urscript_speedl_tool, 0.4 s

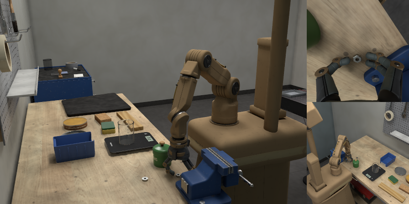R 78 579 987, 0 100 0, 90 0 -44, 30, tips 0 -23 108, 10 22 109, -10 22 109. Camera 580, -1 29 96, 100 2 0

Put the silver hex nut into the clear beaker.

speedl(in_tool([0.000, 0.000, 0.000, 0.00, 0.00, 0.00]), a=5)
rq_move(211)
set_thumb([0.000, 0.013, 0.001])
set_index([0.000, -0.018, -0.001])
set_middle([0.000, -0.018, -0.001])
